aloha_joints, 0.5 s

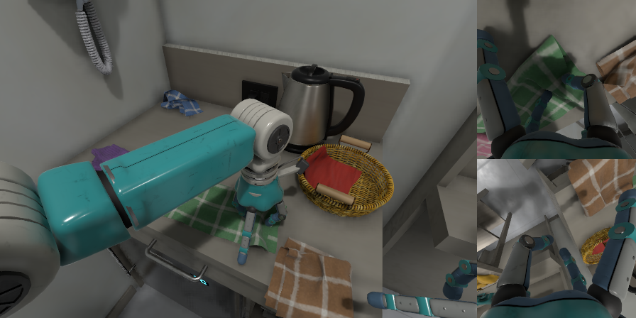R joints 82 40 -131 133 -160 63 -47, 288 -207 238, 34 4 -94, 94 9 34, 18, tips 0 -15 123, 96 0 109, 0 16 123, -96 0 109. L joints 30 -7 -29 62 12 -87 118, 424 37 142, 1 -5 -100, -15 -99 5, 26, tips 0 20 123, 96 0 108, 0 -19 122, -93 0 111. Torso joints 561. Base. Head 13 41. Camera 158 18 533, 73 16 -66, 22 -98 0
[0.517, -0.118, -0.506, 1.088, 0.203, -1.521, 2.066, 0.21, 0.000, 0.020, 0.123, 0.096, 0.000, 0.108, 0.000, -0.019, 0.122, -0.093, 0.000, 0.111, 1.425, 0.704, -2.287, 2.325, -2.786, 1.108, -0.827, 0.14, 0.000, -0.015, 0.123, 0.096, 0.000, 0.109, 0.000, 0.016, 0.123, -0.096, 0.000, 0.109, 0.561, 0.000, 0.000, 0.000, 0.218, 0.721]

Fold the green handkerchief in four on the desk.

[0.523, -0.106, -0.522, 1.075, 0.234, -1.504, 2.073, 0.10, 0.000, 0.011, 0.123, 0.096, 0.000, 0.108, 0.000, -0.013, 0.123, -0.097, 0.000, 0.108, 1.425, 0.704, -2.287, 2.323, -2.785, 1.106, -0.827, 0.14, 0.000, -0.015, 0.123, 0.096, 0.000, 0.108, 0.000, 0.016, 0.123, -0.096, 0.000, 0.109, 0.561, 0.000, 0.000, 0.000, 0.221, 0.722]
